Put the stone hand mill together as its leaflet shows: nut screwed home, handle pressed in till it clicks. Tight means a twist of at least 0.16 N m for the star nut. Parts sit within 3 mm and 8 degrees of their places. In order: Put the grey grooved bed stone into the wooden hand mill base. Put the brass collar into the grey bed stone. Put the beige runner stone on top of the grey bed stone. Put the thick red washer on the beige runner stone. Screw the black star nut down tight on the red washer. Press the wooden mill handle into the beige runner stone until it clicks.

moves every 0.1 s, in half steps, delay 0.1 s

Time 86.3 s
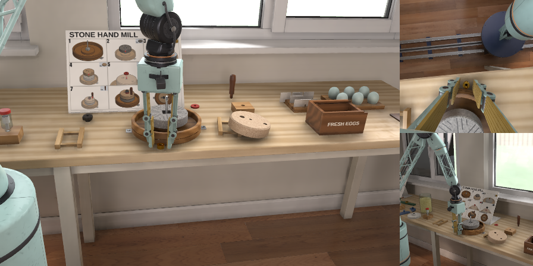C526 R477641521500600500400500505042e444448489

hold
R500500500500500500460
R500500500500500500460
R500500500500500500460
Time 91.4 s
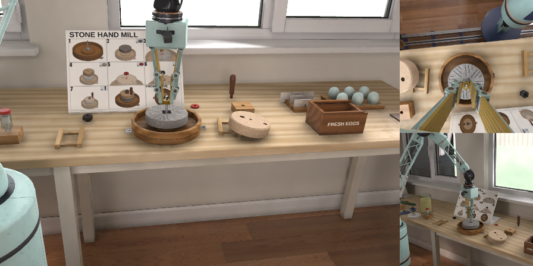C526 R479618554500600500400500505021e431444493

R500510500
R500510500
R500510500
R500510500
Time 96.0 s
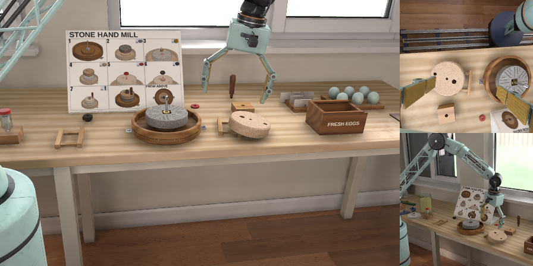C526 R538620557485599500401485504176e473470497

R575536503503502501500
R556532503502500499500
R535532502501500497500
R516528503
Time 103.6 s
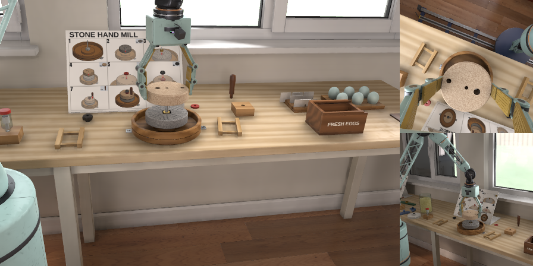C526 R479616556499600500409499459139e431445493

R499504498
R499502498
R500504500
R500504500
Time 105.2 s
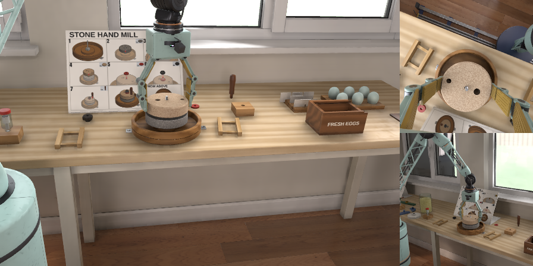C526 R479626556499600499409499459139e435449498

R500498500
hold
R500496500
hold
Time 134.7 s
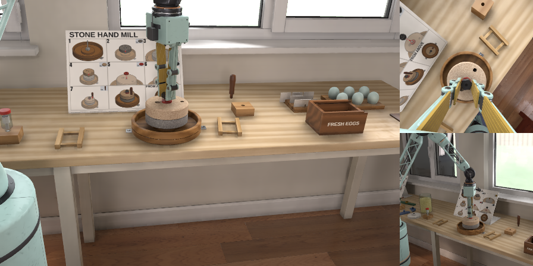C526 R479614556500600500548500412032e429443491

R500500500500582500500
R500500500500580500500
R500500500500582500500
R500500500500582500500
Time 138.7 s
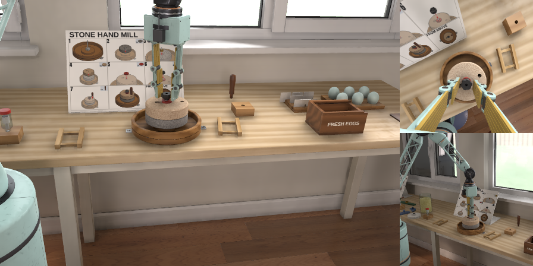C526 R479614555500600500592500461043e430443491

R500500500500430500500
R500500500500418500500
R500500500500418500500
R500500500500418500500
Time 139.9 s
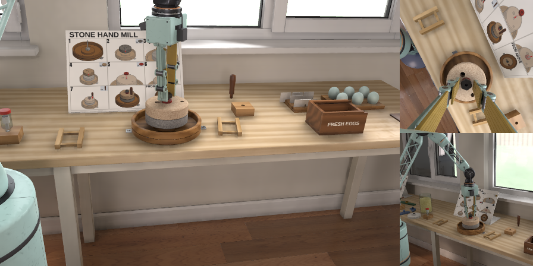C526 R479614556500600500524500597043e429443491

R500500500500420500500
R500500500500420500500
R500500500500418500500
R500500500500418500500
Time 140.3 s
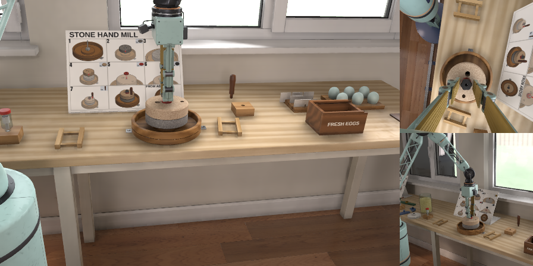C526 R479614556500600500464500593043e429443491

R500500500500418500500
R500500500500418500500
R500500500500418500500
R500500500500420500500
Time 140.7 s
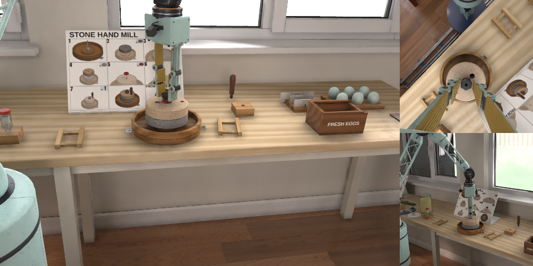C526 R479614556500600501417499555043e430443491

R500500500499420498500
R502500499499418498500
R500500500500418500500
R500500500500418500500
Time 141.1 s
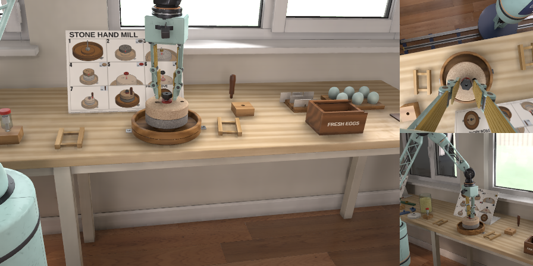C526 R479614556500600500400500497043e430443491

R500500500500418500500
R500500500500418500500
R500500500500418500500
R500500500500418500500
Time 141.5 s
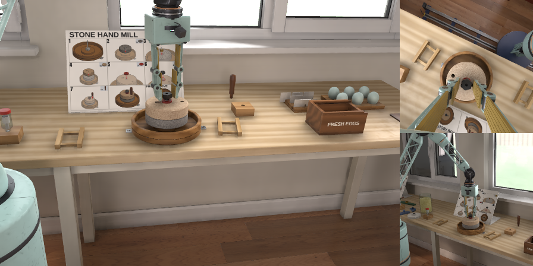C526 R479614556500600500420500440043e430443491

R500500500500420500500
R500500500500420500500
R500500500500418500500
R500500500500418500500
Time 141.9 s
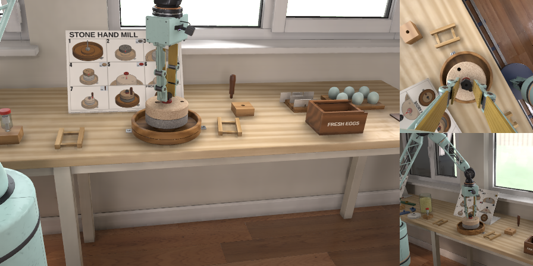C526 R479614556500600500469500405043e430443491

R500500500500418500500
R500500500500418500500
R500500500500418500500
R500500500500420500500
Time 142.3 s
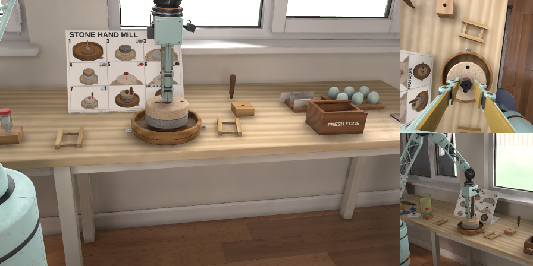C526 R479614555500600500529500404043e430443492

R500500500500434500500
R500500500500466500500
hold
hold
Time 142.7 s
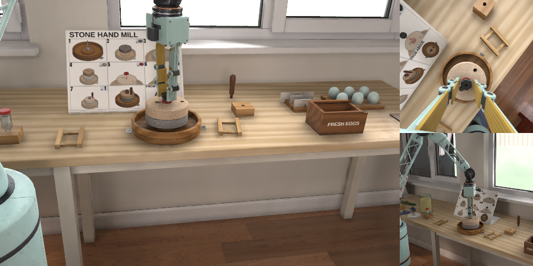C526 R479614555500600499563500422043e430443492

R500500500502502499483
hold
R500500500500500500500
hold
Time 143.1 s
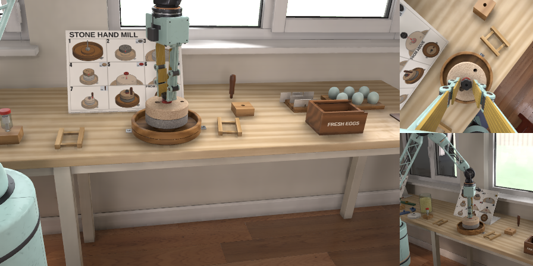C526 R479614556500600500563500422033e430443491

hold
hold
R500500500500500500492
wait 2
R500500500500534500500
R500500500500568500500
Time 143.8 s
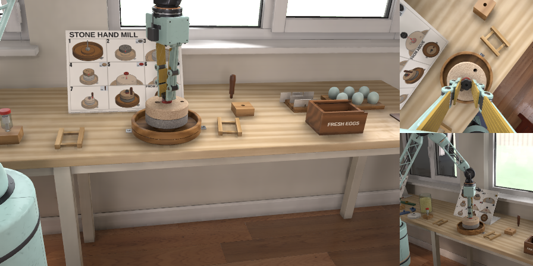C526 R479614556500600500561500421033e430443491

R500500500500582500500
R500500500500582500500
R500500500500582500500
R500500500500582500500
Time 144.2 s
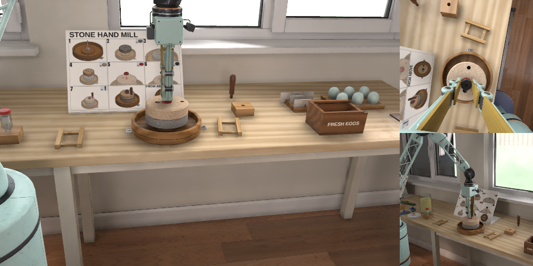C526 R479614556500600500505500400033e429443491

R500500500500582500500
R500500500500582500500
R500500500500582500500
R500500500500580500500
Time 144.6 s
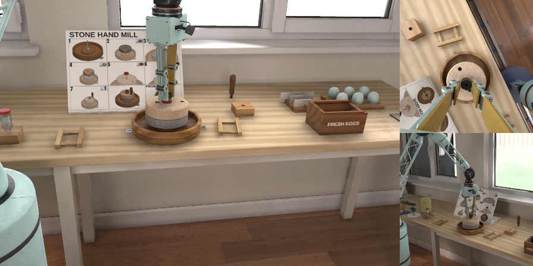C526 R479614556500600500446500416033e429443491

R500500500500580500500
R500500500500582500500
R500500500500582500500
R500500500500582500500
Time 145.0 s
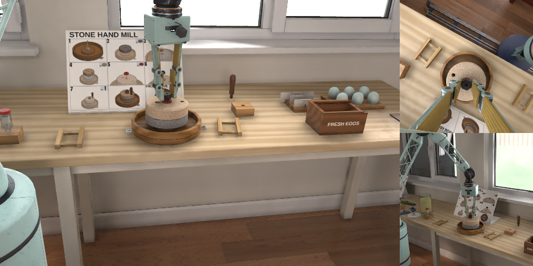C526 R479614556500600500408500462033e429443491

R500500500500582500500
R500500500500582500500
R500500500500582500500
R500500500500582500500
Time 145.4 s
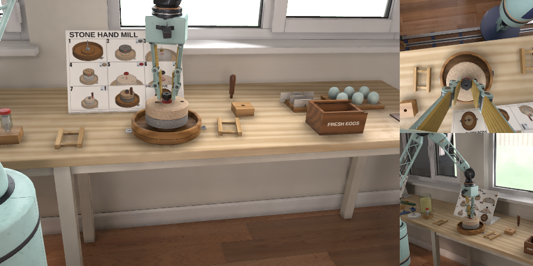C526 R479614556500600500403500522033e430443491

R500500500500582500500
R500500500500582500500
R500500500502582499500
R500500500502582499500
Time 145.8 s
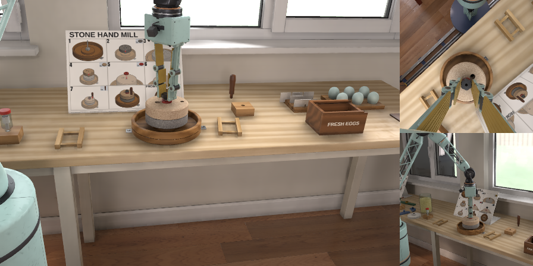C526 R479614556500600500433500574033e429443491

R500500500500582500500
R500500500501580502500
R500500500501582502500
R500500500500582500500
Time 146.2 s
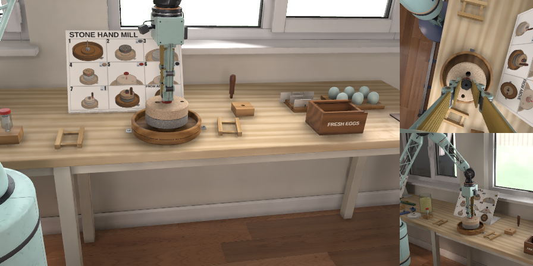C526 R479614556500600500488500599033e430443491

R500500500500582500500
R500500500500582500500
R500500500500582500500
R500500500500582500500
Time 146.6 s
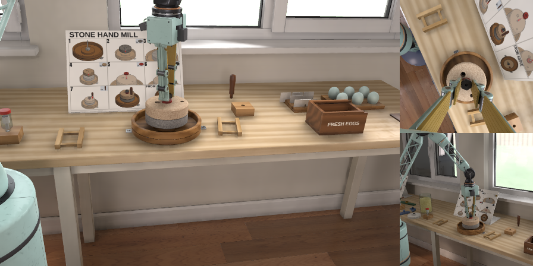C526 R479614556500600500548500588032e429443492

R500500500500582500500
R500500500500582500500
R500500500500580500500
R500500500500582500500
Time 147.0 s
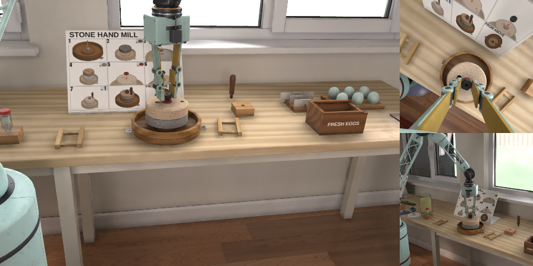C526 R479614556500600500590500544032e430443492

R500500500502582499500
R500500500500582500500
R500500500500582500500
R500500500500572500514
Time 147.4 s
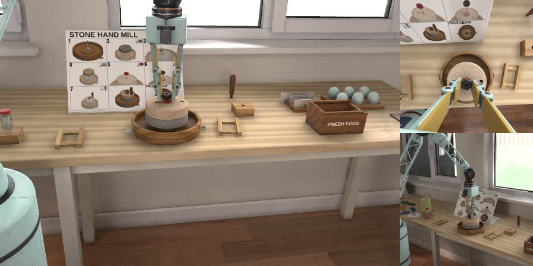C526 R479614556500600499599500485032e430444492

R500500500502540499510
R500500500500512500500
hold
R500500500
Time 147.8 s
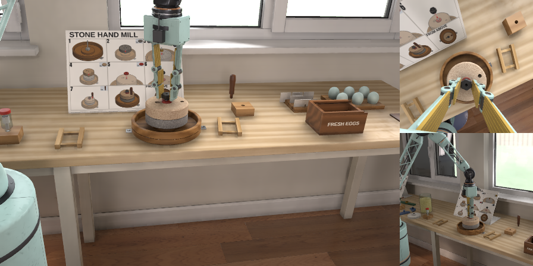C526 R479614556500600500591500460043e430444492

hold
R500500500500490500500
R500500500500460500500
R500500500500430500500
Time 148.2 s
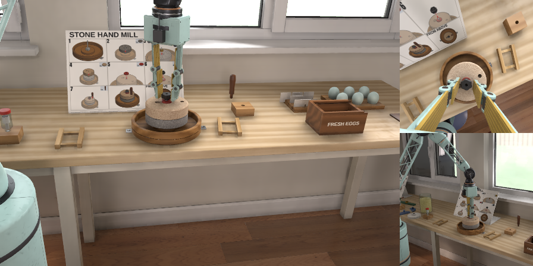C526 R479614555500600500594500466043e430444492

R500500500500418500500
R500500500500418500500
R500500500500418500500
R500500500500418500500
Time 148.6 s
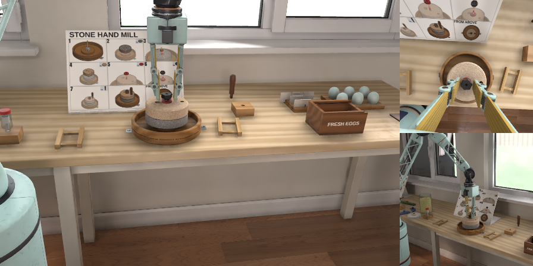C526 R479614555500600500597500525043e430443492

R500500500500418500500
R500500500500418500500
R500500500500418500500
R500500500500418500500
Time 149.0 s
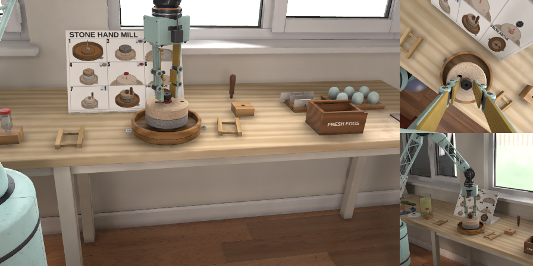C526 R479614556500600500565500576043e429443491

R500500500500420500500
R500500500500420500500
R500500500500418500500
R500500500500418500500
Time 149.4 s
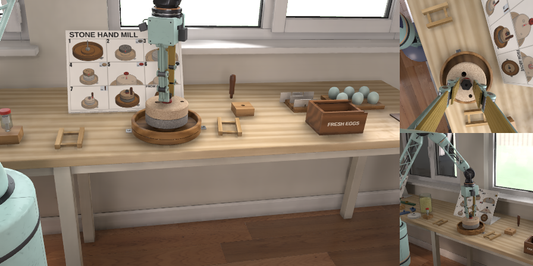C526 R479614556500600500509500600043e430443491

R500500500500418500500
R500500500500418500500
R500500500500418500500
R500500500500418500500
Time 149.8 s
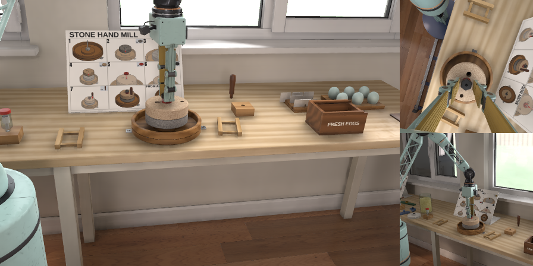C526 R479614556500600500450500587043e430443491

R500500500500418500500
R500500500500420500500
R500500500500420500500
R500500500499418498500
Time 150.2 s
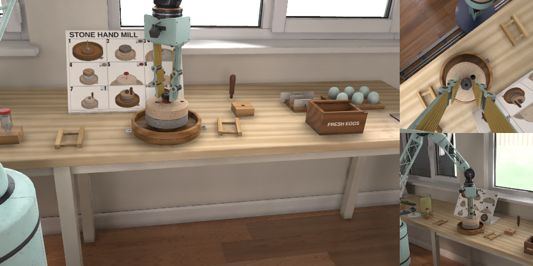C526 R479614556500600500409499543043e430443491

R500500500499418498500
R500500500500418500500
R502500499500418500500
R500500500500418500500
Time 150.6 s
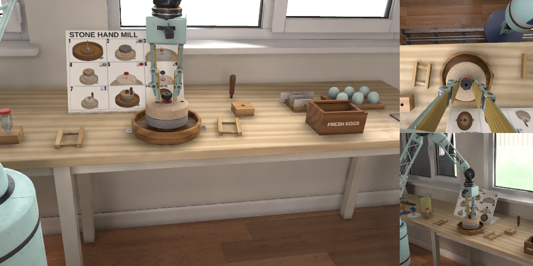C526 R479614556500600500402500482043e430443491

R500500500500420500500
R500500500500420500500
R500500500500418500500
R500500500500418500500
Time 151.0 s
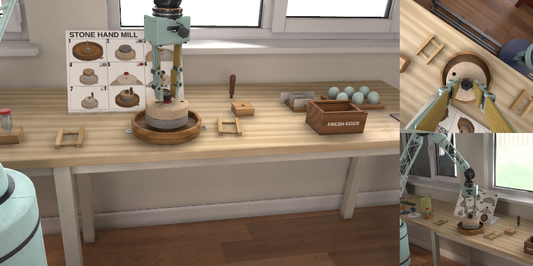C526 R479614556500600500430500429043e430443491

R500500500500418500500
R500500500500418500500
R500500500500418500500
R500500500500418500500
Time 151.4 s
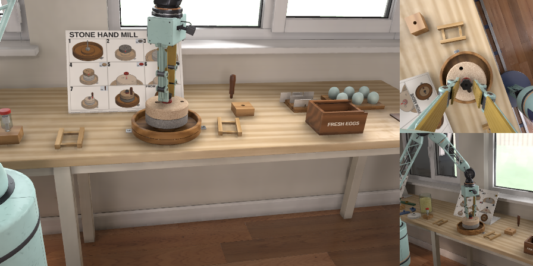C526 R479614556500600500484500401043e430444492

R500500500500420500500
R500500500500420500500
R500500500500418500500
R500500500500434500500
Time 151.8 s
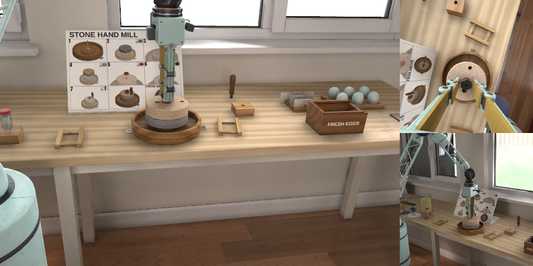C526 R479614556500600500543500410043e430444492

R500500500500466500500
hold
hold
R500500500500502500483
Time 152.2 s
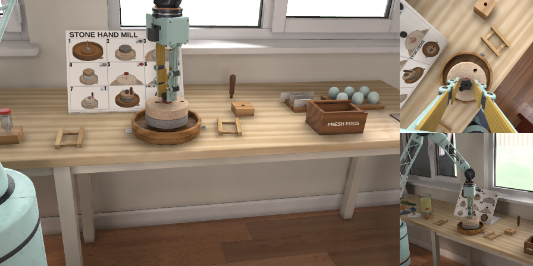C526 R479614556500600500563500422043e430444492

hold
hold
hold
hold
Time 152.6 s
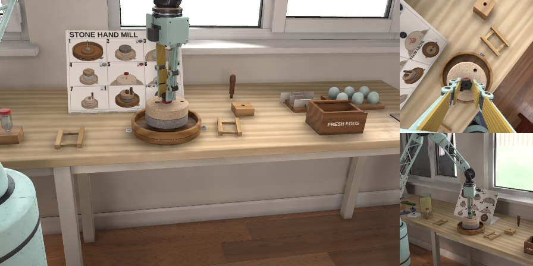C526 R479614556500600500562500422033e430444492

hold
R500500500500500500492
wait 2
R500500500500534500500
R500500500500568500500
R500500500500582500500
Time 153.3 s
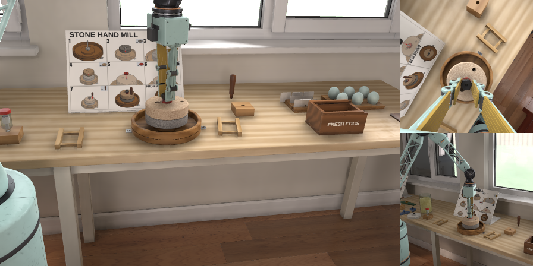C526 R479614556500600500542500409033e430444492

R500500500500582500500
R500500500500580500500
R500500500500582500500
R500500500500582500500
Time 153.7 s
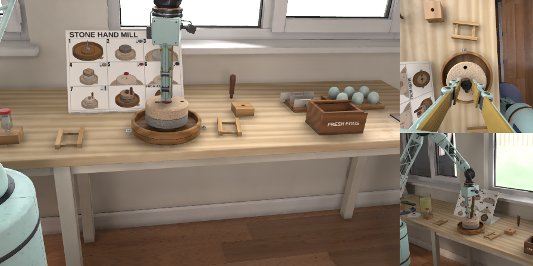C526 R479615556500600500482500402033e430444492

R500500500500582500500
R500500500500582500500
R500500500500582500500
R500500500500582500500
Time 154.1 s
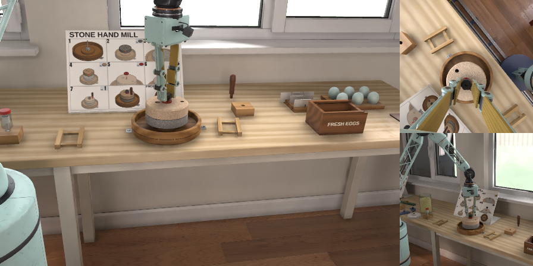C526 R479615556500600500428500430033e430444492

R500500500500582500500
R500500500500582500500
R500500500500582500500
R500500500500582500500
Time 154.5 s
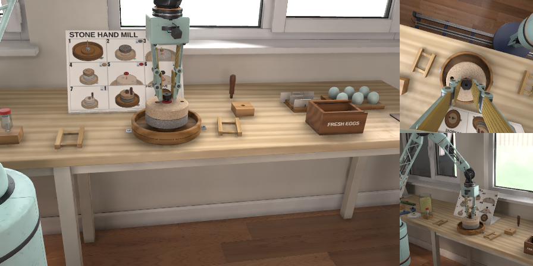C526 R479615556500600500401500485033e430444492

R500500500500580500500
R500500500500582500500
R500500500500582500500
R500500500500582500500
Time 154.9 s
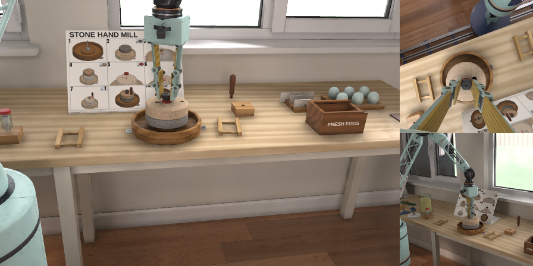C526 R479615556500600500410500544033e430443492

R500500500500582500500
R500500500500582500500
R500500500500582500500
R500500500500582500500
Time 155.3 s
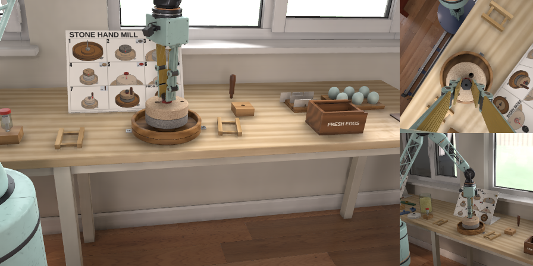C526 R479615556500600500452500588033e430443492

R500500500500582500500
R500500500500582500500
R500500500500580500500
R500500500500580500500
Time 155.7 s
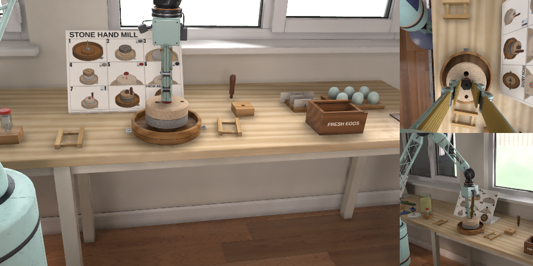C526 R479615556500600500511500599033e430444492

R500500500500582500500
R500500500500582500500
R500500500500582500500
R500500500500582500500
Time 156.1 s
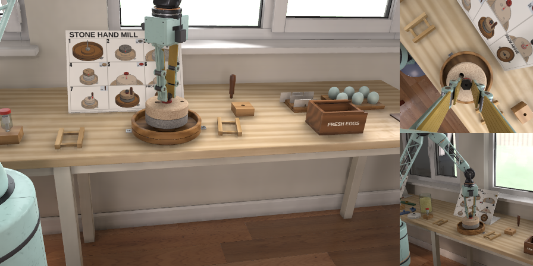C526 R479615556500600500566500575033e430444492

R500500500500582500500
R500500500502582499500
R500500500500582500500
R500500500500582500500
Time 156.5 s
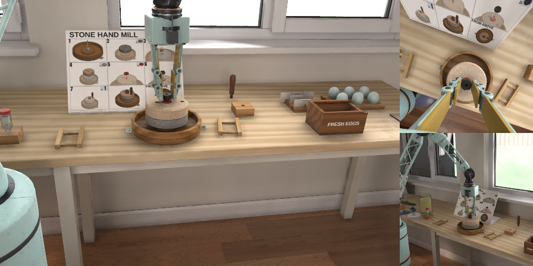C526 R479615556500600500597500523033e430444492

R500500500500582500500
R500500500502582499500
R500500500500572500514
R500500500500540500510
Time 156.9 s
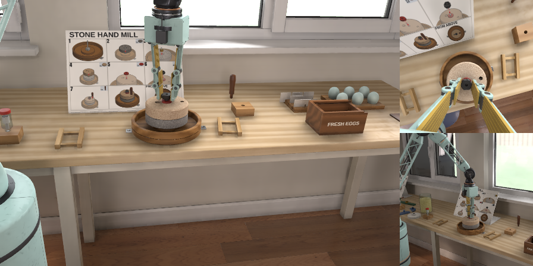C526 R479615556500600500594500465033e430444492

R500500500500512500500
hold
hold
hold
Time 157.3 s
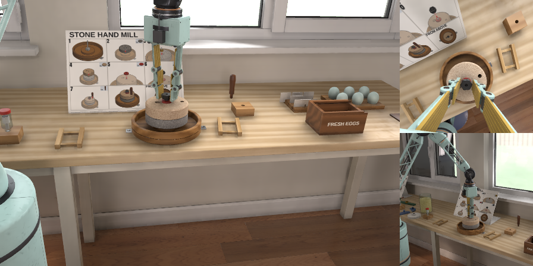C526 R479615555500600500592500460043e430444492

R500500500500490500500
R500500500500460500500
R500500500500430500500
R500500500500418500500
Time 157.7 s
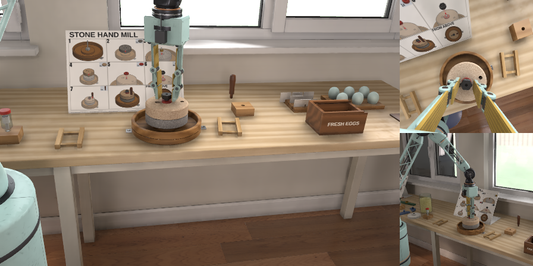C526 R479615556500600500599500486043e430444492

R500500500500418500500
R500500500500418500500
R500500500500418500500
R500500500500418500500
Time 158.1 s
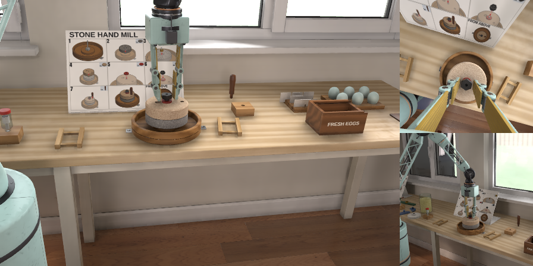C526 R479615556500600500589500546043e430444492

R500500500500418500500
R500500500500418500500
R500500500500418500500
R500500500500418500500
